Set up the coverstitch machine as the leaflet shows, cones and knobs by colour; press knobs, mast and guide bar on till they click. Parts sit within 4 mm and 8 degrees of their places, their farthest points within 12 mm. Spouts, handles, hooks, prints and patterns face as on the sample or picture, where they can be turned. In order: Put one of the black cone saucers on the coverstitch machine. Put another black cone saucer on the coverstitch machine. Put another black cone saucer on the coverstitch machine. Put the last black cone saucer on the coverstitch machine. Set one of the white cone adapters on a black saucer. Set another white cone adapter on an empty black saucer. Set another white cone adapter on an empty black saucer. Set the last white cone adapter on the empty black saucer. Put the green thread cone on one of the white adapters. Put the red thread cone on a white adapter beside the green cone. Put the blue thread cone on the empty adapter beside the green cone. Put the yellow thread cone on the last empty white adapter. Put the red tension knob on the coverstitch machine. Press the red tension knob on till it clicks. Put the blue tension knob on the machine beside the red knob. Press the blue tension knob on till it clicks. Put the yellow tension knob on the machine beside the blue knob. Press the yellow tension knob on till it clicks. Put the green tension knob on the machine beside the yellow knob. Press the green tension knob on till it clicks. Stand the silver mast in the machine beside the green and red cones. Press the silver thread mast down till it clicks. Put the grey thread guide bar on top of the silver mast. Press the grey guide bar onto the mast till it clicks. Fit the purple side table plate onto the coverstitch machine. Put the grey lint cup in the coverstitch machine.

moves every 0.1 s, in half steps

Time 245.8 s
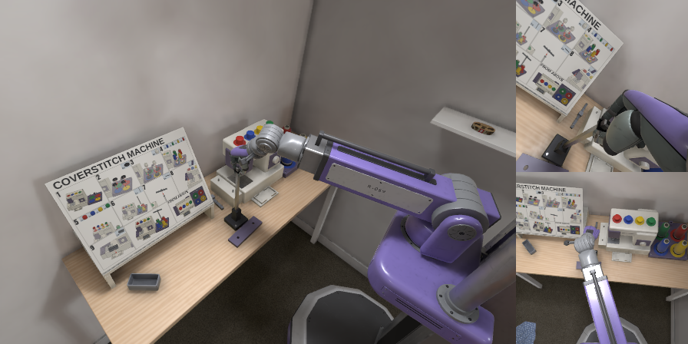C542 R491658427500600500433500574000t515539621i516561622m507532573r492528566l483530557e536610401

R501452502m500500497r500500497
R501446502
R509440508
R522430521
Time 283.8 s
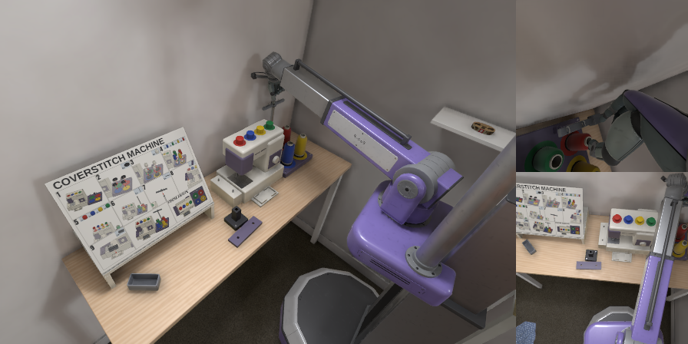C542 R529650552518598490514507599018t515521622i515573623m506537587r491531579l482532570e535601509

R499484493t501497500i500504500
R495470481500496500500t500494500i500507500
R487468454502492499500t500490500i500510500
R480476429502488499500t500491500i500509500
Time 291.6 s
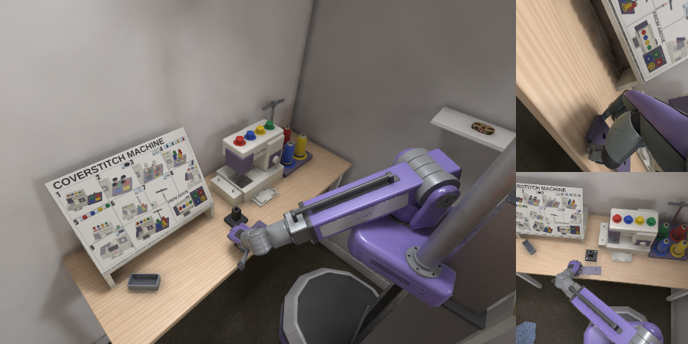C542 R498724396522594527422500563022t515516622i515575623m507532570r492529564l483531556e533664373

R523500484t501510499i501488499l500500501
R511502491t501500500i501500500m500499500r500499500l499500500
R503504498t501500500i500501500
Rt500500499i500501500
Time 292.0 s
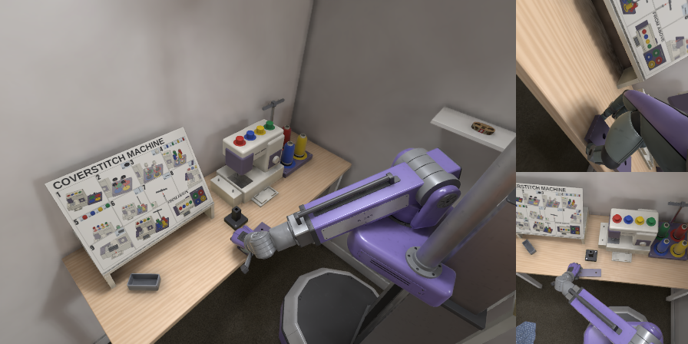C542 R500724394522594527422500563024t516515622i515577623m507532570r492528564l482531556e535665371

Rt500499500i500501500l501500500
hold
Rt500495500i501505500m500500501r500500501l501500501
Rt500494500i500508500m500502508r499501505l500499505
Rt500496500i500506500m500503511r500501506l499500510
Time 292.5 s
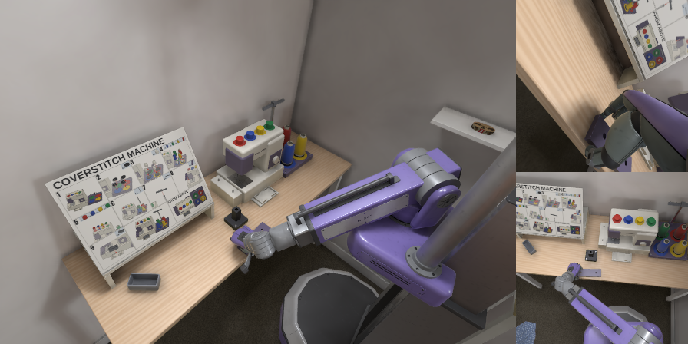C542 R500724394522594527422500563031t516510622i516582623m507532572r492528566l483531557e535665371

R501494502t499500500m500504511r499502509l499500507
R501480502m500503508r500502507l500501508
R500468503t500501500m500502506l500501506
R498462507r500502504l500502506
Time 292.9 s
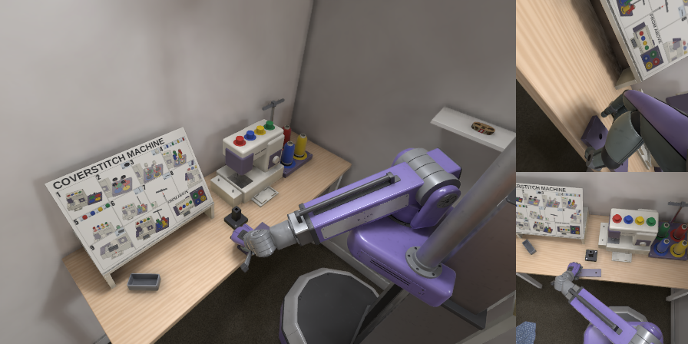C542 R500721395522594527422500563035t515510622i515585623m507536584r492530575l482531567e535662371

R492466516m499501503l500501502
R479470534l500501502
R467474552502500499500
R464480558
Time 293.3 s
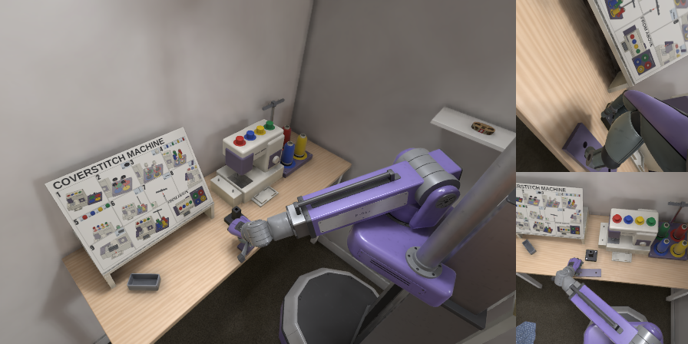C542 R496715400522594527422500563035t515510622i515585623m506537587r492532578l482532570e532657376

R468486553502500499500
R482494532l500500501
R493498513503500500500
hold
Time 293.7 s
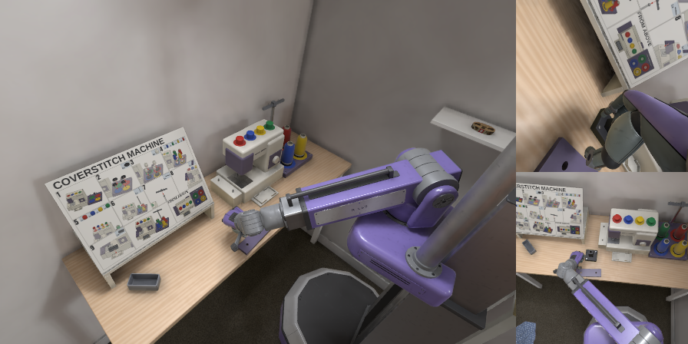C542 R492714407523593528422501563035t515510622i515585623m506537587r492532578l482532570e527656381

hold
hold
B499502500
B497508500
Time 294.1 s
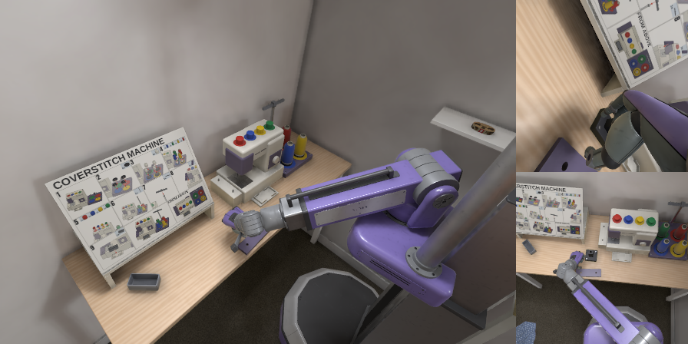C542 R492714407523593528422500563035t515510622i515585623m506537587r492532578l482532570e527657380

R502498499 B494517500
R500498497 B490525500
B487532500
B485539500
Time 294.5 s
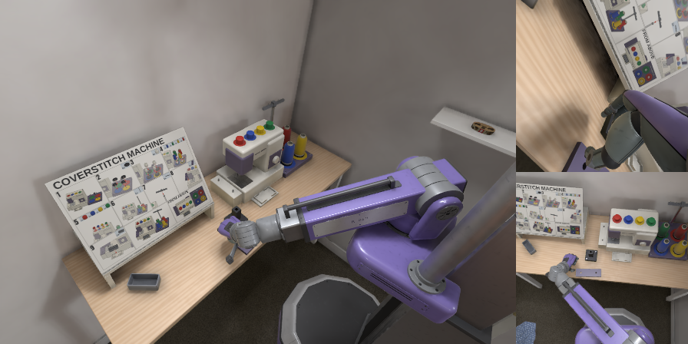C542 R488714394523593528422500563035t515510622i515585623m506537587r492532578l482532570e524657370

B483544501
B481549501
B479552500
B478554500
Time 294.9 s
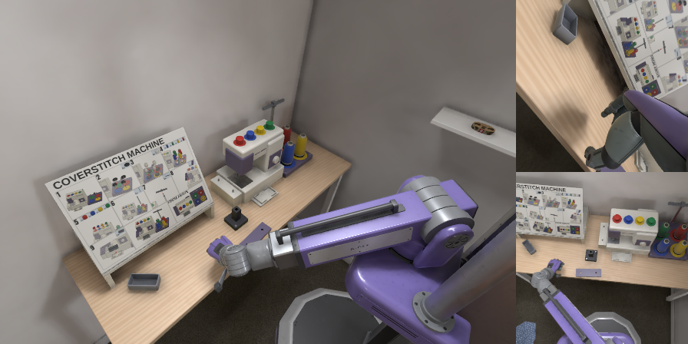C542 R481714372523593528422500563035t515510622i515585623m506537587r492532578l482532570e518657349

B478555500
B479555500
B480552500
B481549501
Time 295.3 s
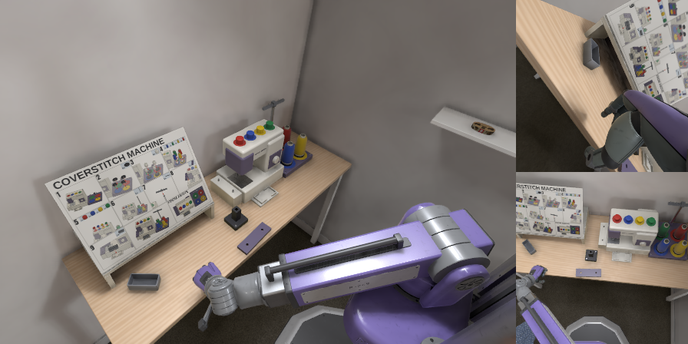C542 R474714348523593528422500563035t515510622i515585623m506537587r492532578l482532570e511657325

B482545501
B485540500
B487533500
B490525500
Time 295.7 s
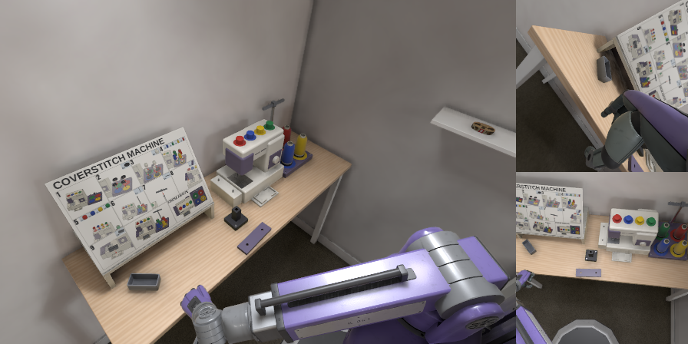C542 R469714332523593529422500563035t515510622i515585623m506537587r492532578l482532570e505657307

B493518500
B497509500
hold
hold
